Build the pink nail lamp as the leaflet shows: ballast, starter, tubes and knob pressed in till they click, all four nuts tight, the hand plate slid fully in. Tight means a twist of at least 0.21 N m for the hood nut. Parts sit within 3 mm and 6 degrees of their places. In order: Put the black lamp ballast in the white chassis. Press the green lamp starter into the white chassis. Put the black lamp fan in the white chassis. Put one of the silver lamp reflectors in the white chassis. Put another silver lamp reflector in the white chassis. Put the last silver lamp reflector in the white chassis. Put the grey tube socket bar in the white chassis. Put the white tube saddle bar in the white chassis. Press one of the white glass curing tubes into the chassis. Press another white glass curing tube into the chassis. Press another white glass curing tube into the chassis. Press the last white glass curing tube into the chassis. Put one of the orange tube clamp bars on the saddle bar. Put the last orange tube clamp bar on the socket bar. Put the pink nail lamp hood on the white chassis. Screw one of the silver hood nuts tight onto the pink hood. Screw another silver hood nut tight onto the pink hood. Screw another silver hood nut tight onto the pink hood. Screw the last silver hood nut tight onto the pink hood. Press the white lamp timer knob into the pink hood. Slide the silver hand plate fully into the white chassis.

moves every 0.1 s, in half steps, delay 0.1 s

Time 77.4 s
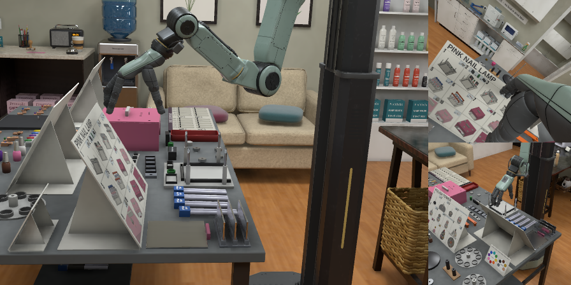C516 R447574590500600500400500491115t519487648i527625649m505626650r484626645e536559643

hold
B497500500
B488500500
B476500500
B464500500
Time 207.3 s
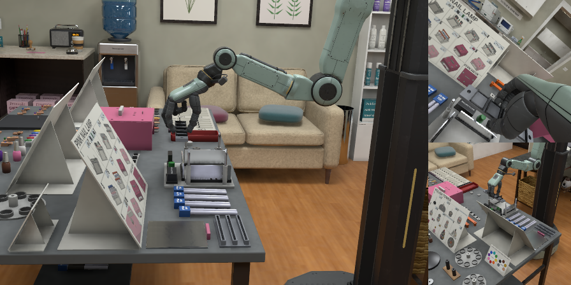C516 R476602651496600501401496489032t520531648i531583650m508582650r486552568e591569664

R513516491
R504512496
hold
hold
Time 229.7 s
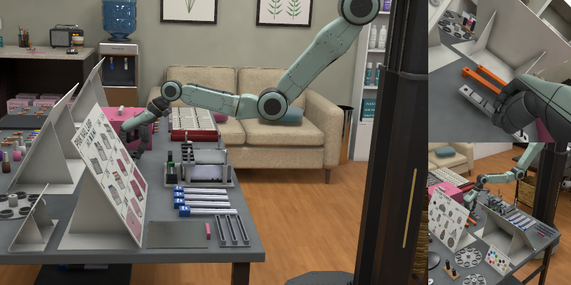C516 R432634674497600500400497496010t520542648i530571649m508571649r486552567e549584671

R500518500
R500520498
R500516500
hold
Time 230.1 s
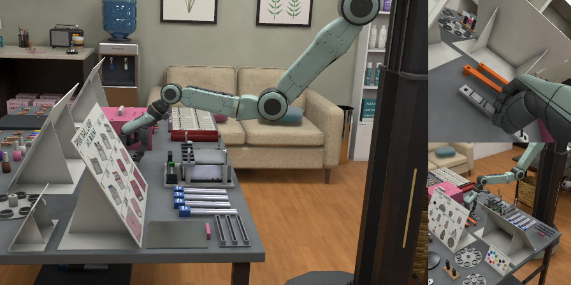C516 R432637674497600500400497496010t520542648i530571649m508571649r486552567e549584671

R500502500
hold
hold
Rt500506499i500497500m500497499
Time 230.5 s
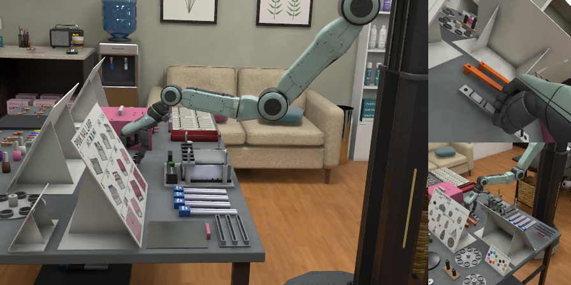C516 R432638674497600500400497496010t520542648i530571649m508571649r486552567e549584671

Rt500502500i500499500m500499500
Rt500500499i500501500m500501500
Rt500500499
Rt500499500i500501500m500501500
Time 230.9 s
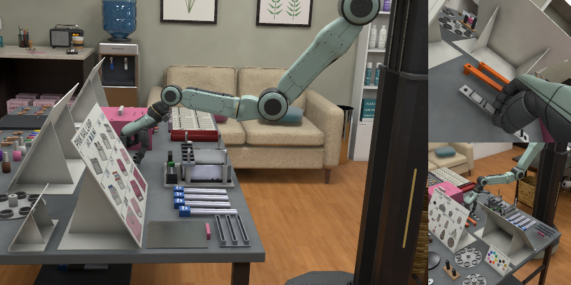C516 R432638674497600500400497496011t520541648i531571649m508571650r486552567e549584671

Rt500499500i500501500m500501500
Rt500497500i500504500m500503500
Rt500494500i500507500m500507500r500498503
Rt500494500m500507500r500497507
Rt500495501r500497508
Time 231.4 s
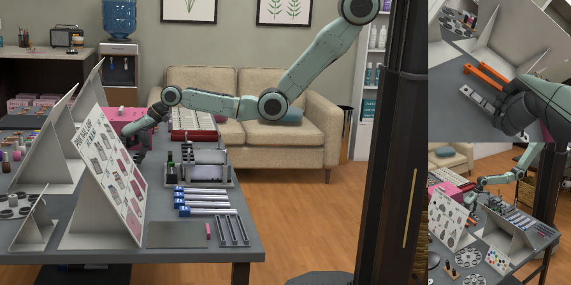C516 R432638674497600500400497496019t520537648i530576649m508575649r487552568e549584671

R500498500r500498507
R500488500r500499505
R500476500r500500504
R502466504500502500500i500501501
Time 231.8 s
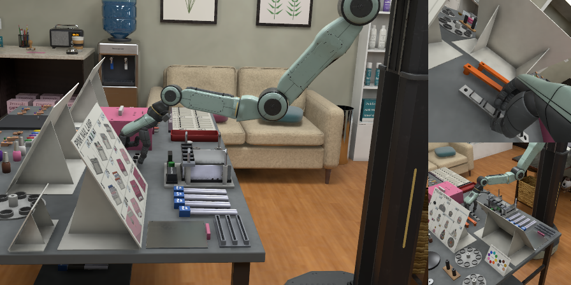C516 R432637674497600500400497496028t519532649i531579649m508580649r487548577e549584671

R501464508500506500500
R499478510500508500500
R499496508500508500500
R499510506
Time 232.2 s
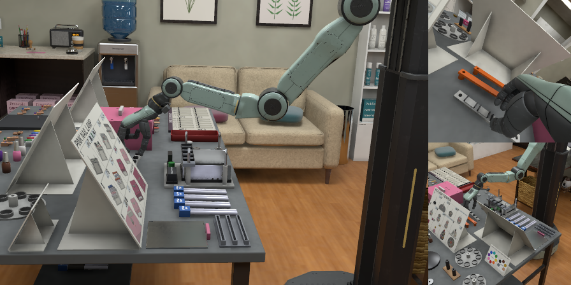C516 R432631676496600500400496501029t519532649i531580650m508580649r487548580e549584671

R500512502
R500508500
hold
hold
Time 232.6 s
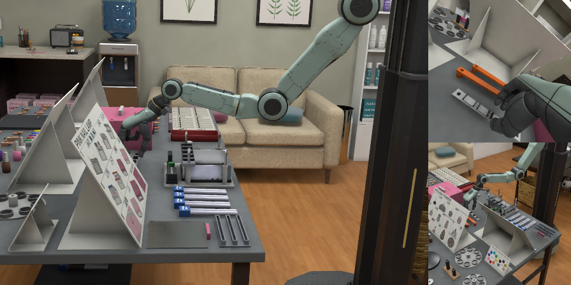C516 R432633676496600500400496502029t519532649i531580650m508580649r487548580e549584671

hold
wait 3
R500508496
R501516492
R501526490
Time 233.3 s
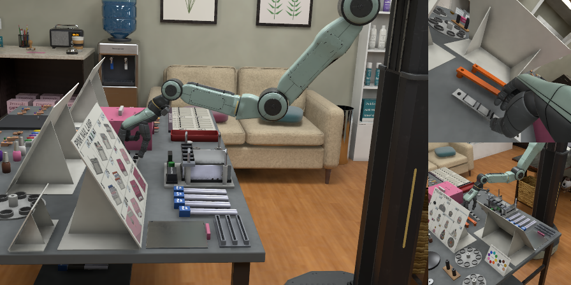C516 R432633676496600500400496502029t519532649i531580650m508580649r487548580e549584671

R501530492
R503526494
R500516498
hold
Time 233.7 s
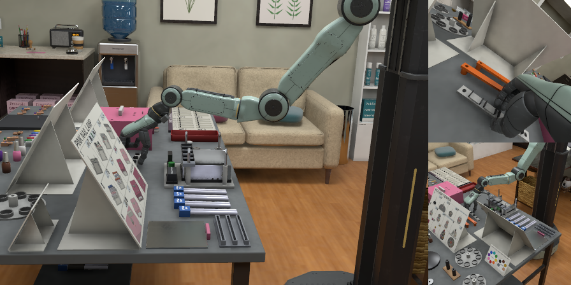C516 R432639674496600500400496502029t519532649i531580650m508580649r487548580e550585670

hold
Rt500503500i500497500m500499501
Rt500506500i500494500m500496501
Ri500494500m500495500
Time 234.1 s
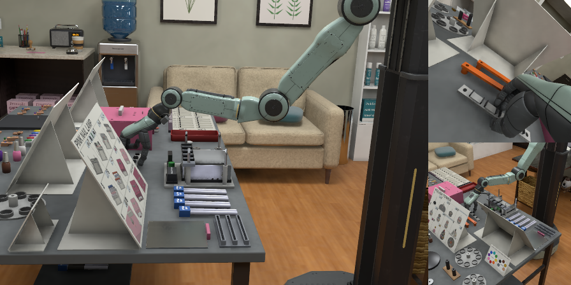C516 R432639674496600500400496502027t520532649i531579650m508579650r487548580e550585670

Rt500506500i500493500m500494500
Rt500506500i500493500m501494500
Rt500501499i500499499m500494499
Rt500506498i499497498m500499498
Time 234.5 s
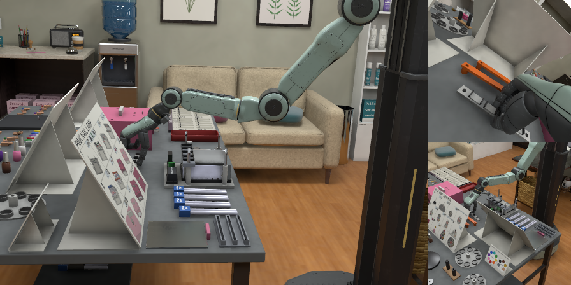C516 R432639674496600500400496502018t520536650i531573651m508573651r487548580e550585670

R502504500t501510497i499495498m500498498r500500497
Rt501514496i499493498m500496498r500500496
hold
Rr500500497
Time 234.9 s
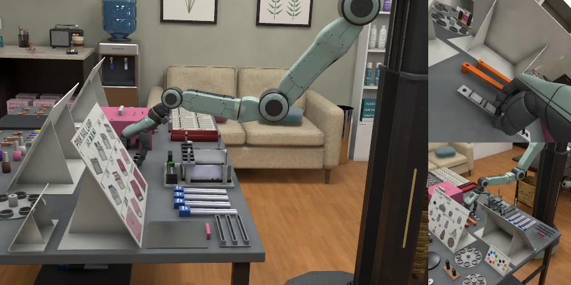C516 R432640674496600500400496502017t520537649i531573650m508573650r487549576e550585670

Rt501512497r500500497
Rr500500497
Rr500501497
R500496500r500501497
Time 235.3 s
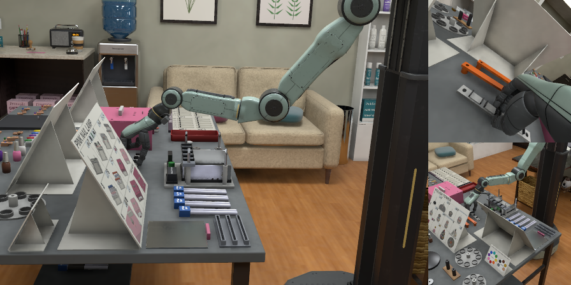C516 R432640674496600500400496502016t520537649i531573650m508573650r487549573e550585670

R500486500
R498476500r500501497
R500472500
R500478500
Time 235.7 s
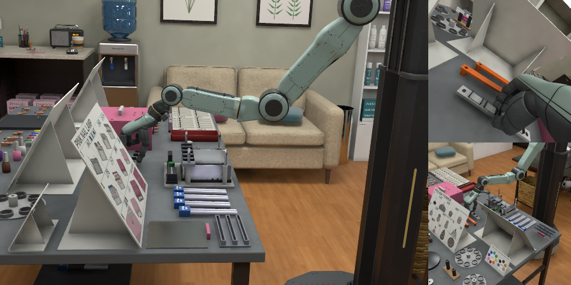C516 R432636674496600500400496502016t520537649i531573650m508573650r487550569e550585670

R500488500r500502499
hold
R500498500
R500498500
hold
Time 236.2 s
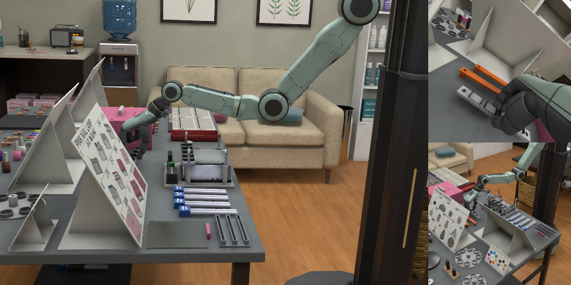C516 R432634674496600500400496502016t520537649i531573650m508573650r487552568e550585670

hold
hold
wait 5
R500486500
R500468500
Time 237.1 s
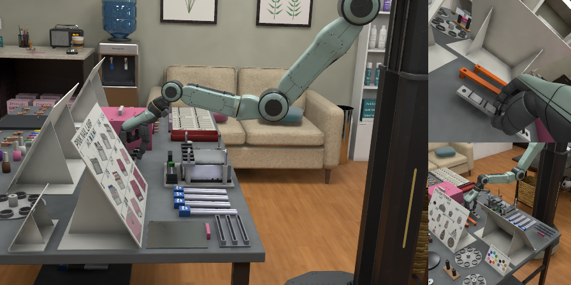C516 R432633674496600500400496502016t520537649i531573650m508573650r487552568e550585670

R504442498
R512422497
R529414493
R550420487498498500500
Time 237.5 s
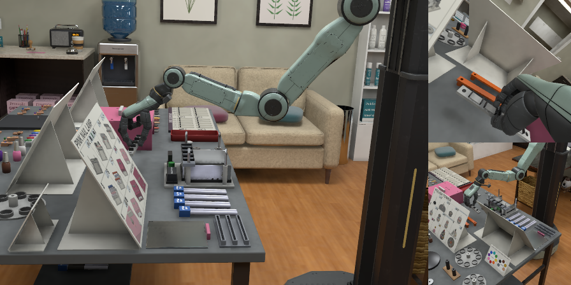C516 R434619674496600500400496502016t520537649i531573650m508574650r487552568e550584670

R570438481
R584454478500496498500
R593466475500494498500
R595472473t502512497m499494497
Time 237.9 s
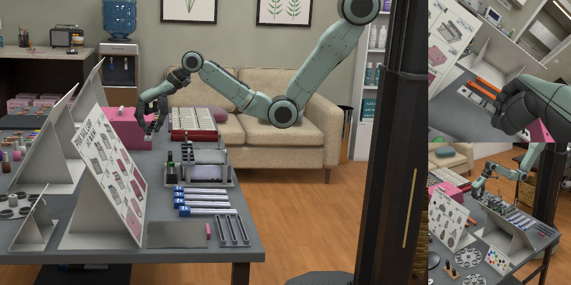C516 R450606669495600500400495500016t520538649i531573650m508574650r487552568e558590669

R597476473500496498500
R597478473500496498500
R597482473498496498500
R597486475498496498500t500510497m500497499
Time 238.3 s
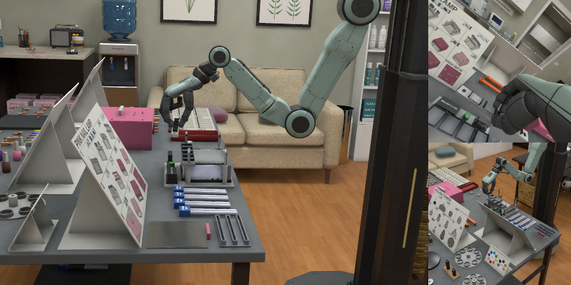C516 R472601663494600500400494497010t520541648i531571650m508570648r487552568e572597667

R599490473500496498500
R599492473500496498500i499495499
R593498475500496496500t501507498
R585502476498496496500
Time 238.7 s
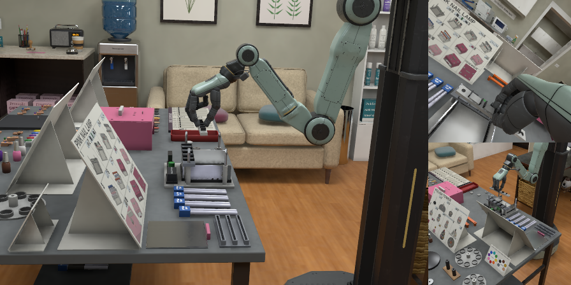C516 R493598658493600500400493494009t520542648i531571650m508571649r487552568e588602665

R570508481498496498500
R554514485
R531516491
R515514495
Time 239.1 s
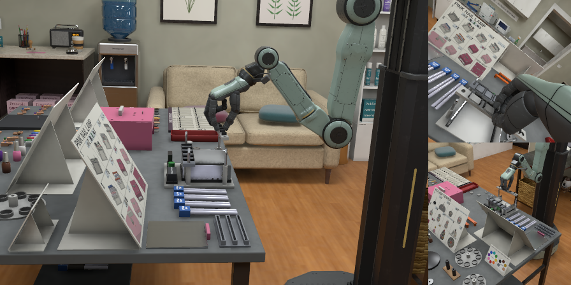C516 R508600654494600499400494492010t520542648i531571650m508571649r487552568e602604664

R504510498
hold
hold
hold
hold
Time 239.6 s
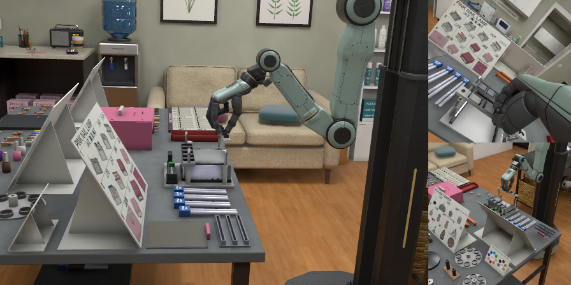C516 R509602653494600499400494492010t520542648i531571650m508571649r487552568e605604665

hold
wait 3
R500502500502500502500t502507498i499494498m500497499
R502506500506500505500
R504508498507502507500
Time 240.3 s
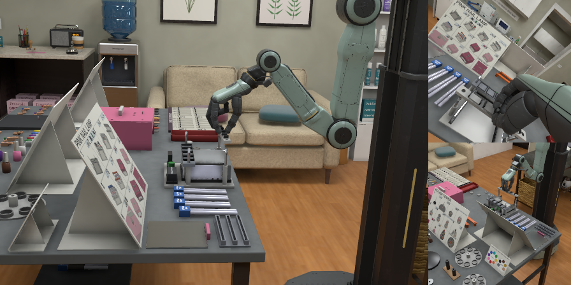C516 R508602654493600500401493492009t520542648i531571650m508571649r487552568e605604665

R504508498507502507500
R502508498505502507500
hold
R500504500
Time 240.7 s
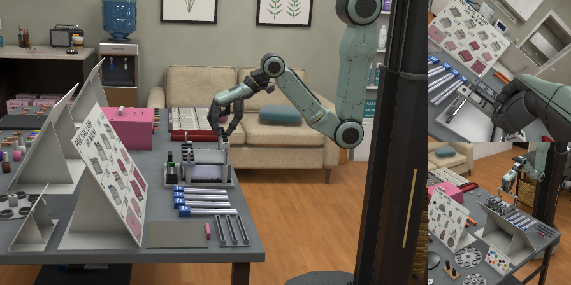C516 R509604653489599505401489493009t521542648i531571650m508570649r487552568e611604665

R500506500
R500506500
R500506500
R500506500
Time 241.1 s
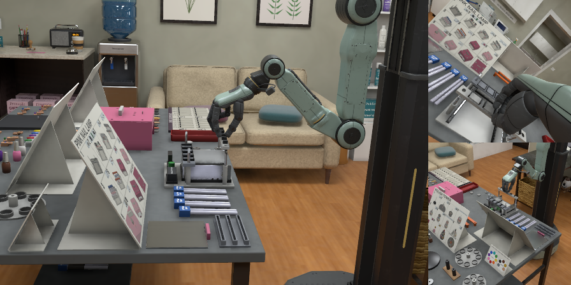C516 R509605653488599505401489493009t521542648i531571650m508570649r487552568e612604665

R500506500
hold
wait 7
R500502500500498500500
R500498502500496500500
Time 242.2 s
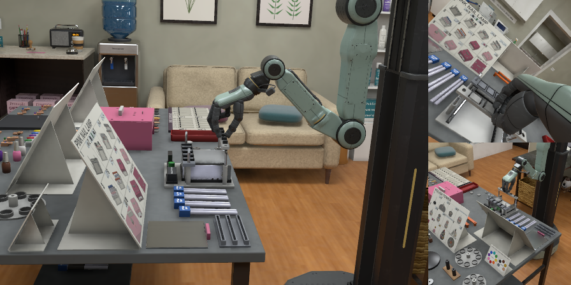C516 R509605653488599505401489494009t520542648i531571650m508570648r487552568e613604665

R500496502500496500500
R500496500
hold
R500502500
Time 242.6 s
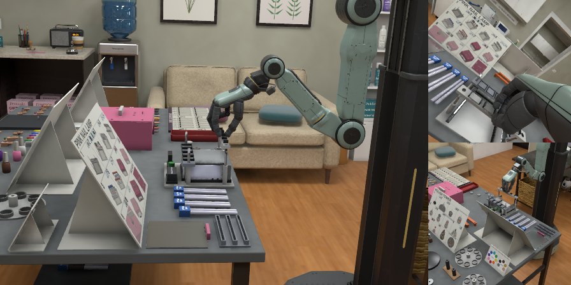C516 R509605654488599505401488491009t521542648i531571650m508570648r487552568e612604665

R500506500
R500506500
R500506500
R502506500
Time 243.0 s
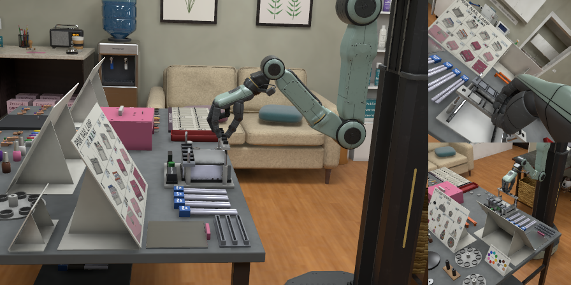C516 R509606654488599505401489491009t521542648i531571650m508570648r487552568e613604665

hold
R500500500
hold
hold
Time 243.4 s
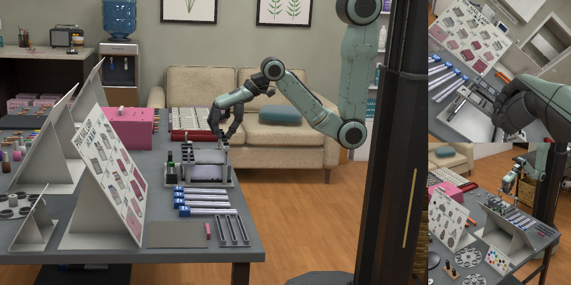C516 R509607654488599505401488491009t521542648i531571650m508570648r487552568e614604665

Rt500507498i499493497m500498499
hold
hold
hold
hold
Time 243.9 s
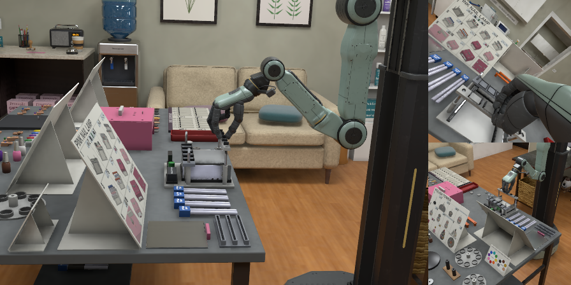C516 R509607654488599505401488491009t520541648i531570649m508570648r487552568e614604665

hold
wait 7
R500504500502500498500
R498508500502500496500
R498508500503500494500
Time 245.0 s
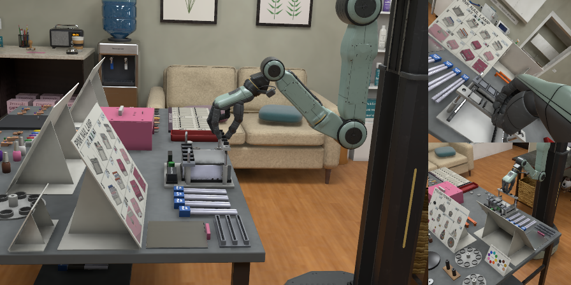C516 R509607654489599505401489491009t520541648i531570649m508570648r487552568e614604665

R498506500
R498506500
hold
R500502498
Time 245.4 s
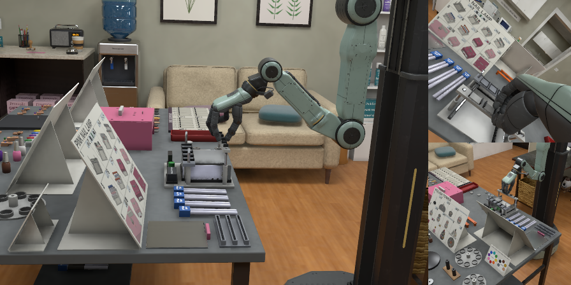C516 R508609654491599506401492491009t520541648i531570649m508570648r487552568e612604665

R500502498
R502502500
R502502500
Rt502507498i499494498
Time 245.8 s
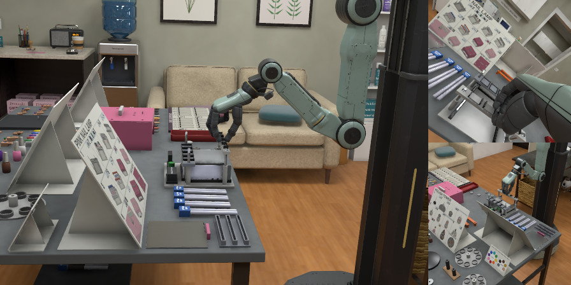C516 R509609653491599506401492491009t520541648i531570649m508570648r487552568e613604665

R500504502
hold
R500506500
hold
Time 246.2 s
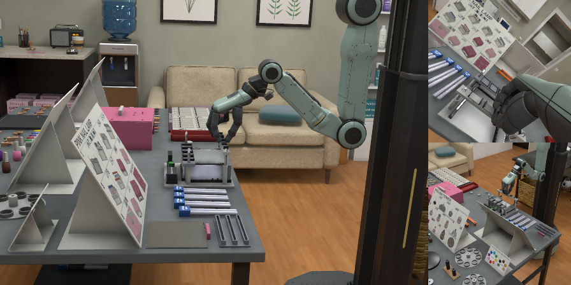C516 R509610654491599506401492491009t521541648i531570649m508570648r487552568e613604665

hold
hold
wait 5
R500514500500502498500
R498528500500502496500
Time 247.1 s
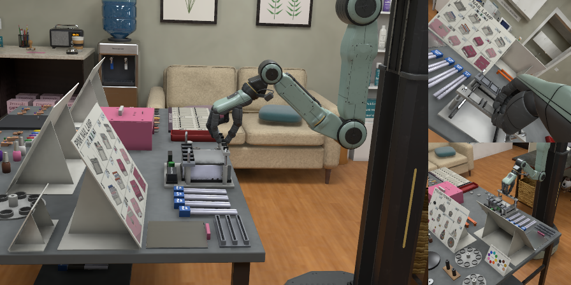C516 R509610654491599506401492491009t521541648i531570649m508570648r487552568e614604665

R498534500500500496500
R498532500
R500524500500500498500
R500516500
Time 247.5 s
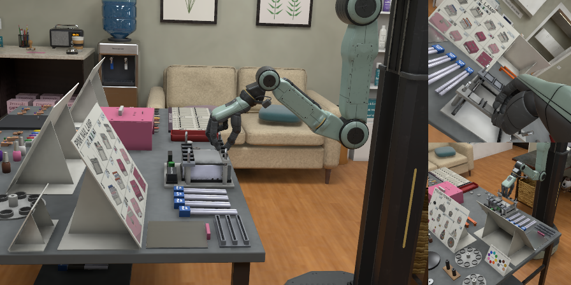C516 R508617654494600507401494492009t521541648i531570649m508570648r487552568e616604666

hold
hold
hold
Rt501506499i499496499m500499500
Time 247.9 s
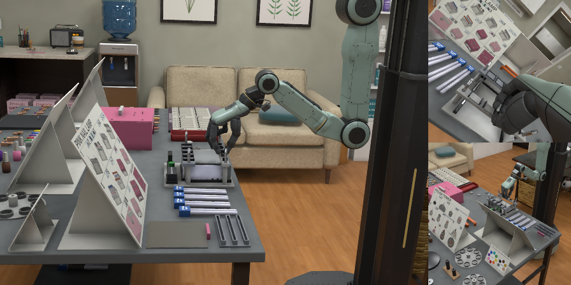C516 R508619654494600507400495492009t521541648i531570649m508570648r487552568e616604666

R500498500t500502500i500499500m500499500
Rt500499500i500501500m500501500
hold
Rm500501500
Rt500499500i500501500m500501500
Rt500497500i500503500m500503500
Rt500497500
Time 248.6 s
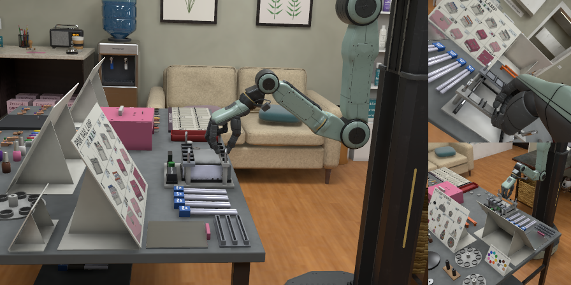C516 R508619654494600507400495492013t520539648i531572650m508571648r487552568e616604666

Ri500503500m500503500r500499503
Rt500498500i500504500m500504501r500498506
Rt500497500i500504500m500505501r500499506
Rr500499506
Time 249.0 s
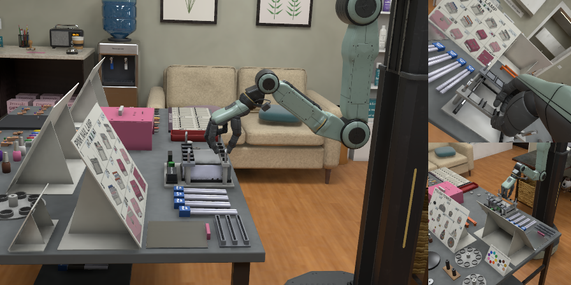C516 R508619654494600507400495492020t520536648i531576649m508575649r487551571e616604666

Rr500498505
Rt499499500r500498505
hold
hold
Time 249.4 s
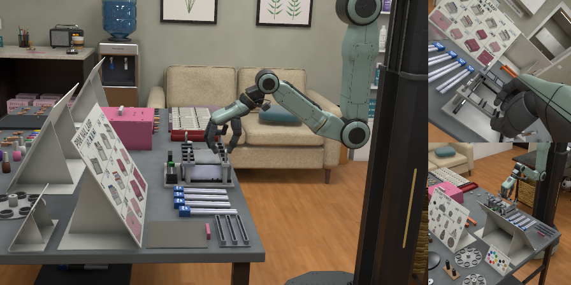C516 R508619654494600507400495492025t520534648i531578649m508579649r487549578e616604666

R500496500
R500488500e500490500
R500478500e502476500
R500468500e502464500
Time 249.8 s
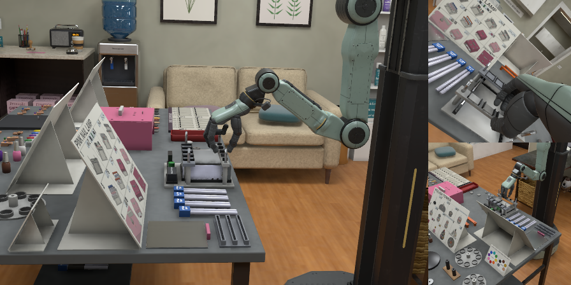C516 R508618654494600507400495492026t519533648i531578649m508579649r487548580e616603666

R500458500e500460500
R500450500e496458500
R500448500e494458499
R500454500e498460500
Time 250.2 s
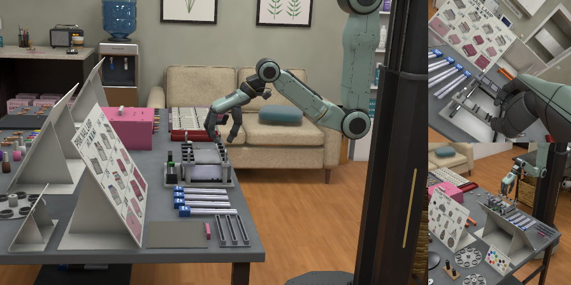C516 R508608654494600507400495492026t519533648i531578649m508579649r487548580e616595666

R500458500e500460500
R500460500e500460500
R500460500e500460500
R500462500e502460500
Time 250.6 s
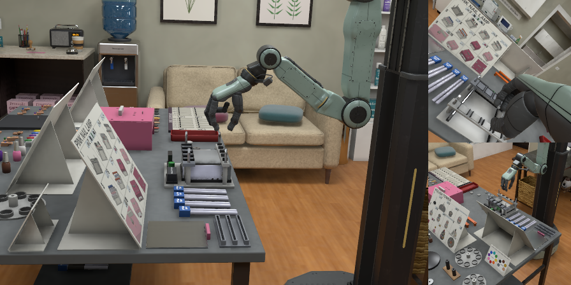C516 R508599654494600507400495492026t519533648i531578649m508579649r487548580e615586665

R500462500e502460500
R500460500e500460500
R500460500e500460500
R500460500e500460500
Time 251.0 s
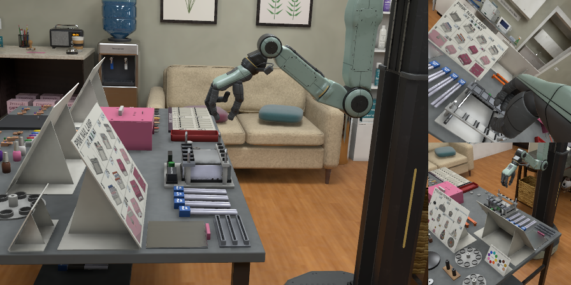C516 R508590654494600507400495492026t519533648i531578649m508579649r487548580e615577665

R500460500e500460500
R500460500e500460500
R500460500e500460500
R500464500e502460500
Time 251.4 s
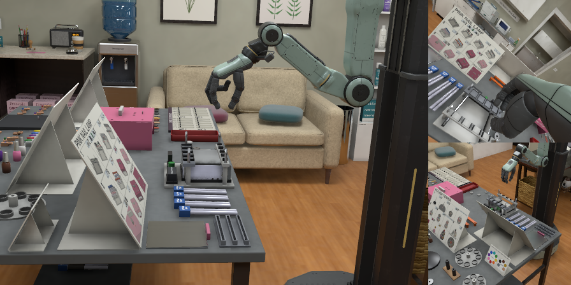C516 R508581654494600507400495492026t519533648i531578649m508579649r487548580e615568665

R500472500e506460501
R500482500e508470501
hold
hold
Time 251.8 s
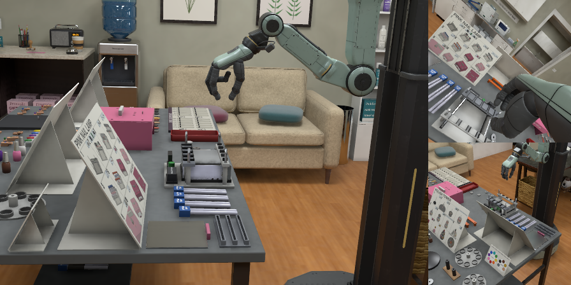C516 R508574654494600507400495492026t519533648i531578649m508579649r487548580e616559666

hold
hold
R500500498t500499500i500502500m500502500
R499504492500494500500t500498500
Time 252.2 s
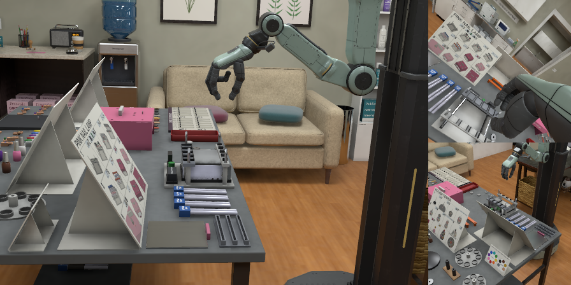C516 R508574654494600507400495492026t519533648i531579649m508579649r487548580e616559666

R498512484500488500500
R493522467500480500500
R493532451500472498500
R491538445500468498500
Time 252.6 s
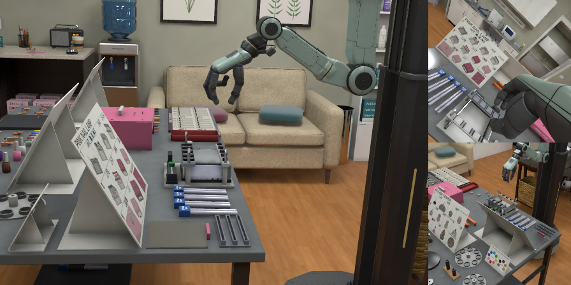C516 R507578648494600506402495480030t519532648i531580650m508581649r487548580e616559666

R489540443500466500500
R488540441500464500500
R490540441500466500500
R490540441498466500500
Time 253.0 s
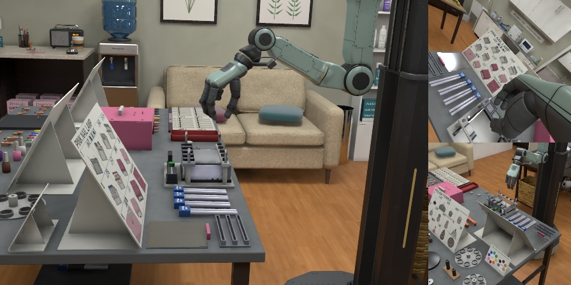C516 R505587635494600506411497455030t519531648i531580650m508581649r487548580e613559666

R490540441498464500500
R490540439498464500500
R490540441500464498500
R488538441500464498500
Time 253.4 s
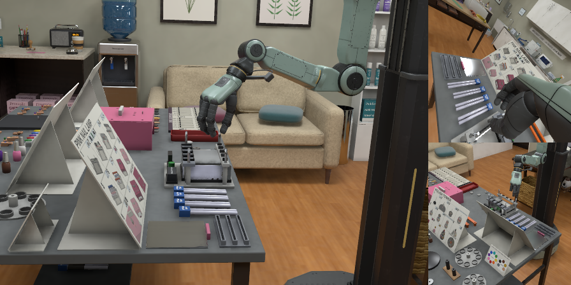C516 R503597621493600504427498432030t519531648i531580650m508581649r487548580e608559664

R488540439498464500500
R490540441498464500500
R490540441498464500500
R488540441498466500500
